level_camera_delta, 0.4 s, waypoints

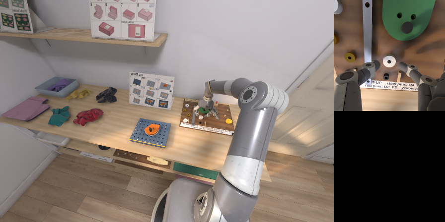R 297 705 626, 0 100 0, 98 0 -19, 43, tips 0 -34 176, 30 125 156, 0 32 178, -30 124 157. Base. Camera 758, 0 72 69, 100 0 0

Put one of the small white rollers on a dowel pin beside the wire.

R501521500500500500501t500500500i500501500m500500500r500500500 B500500500
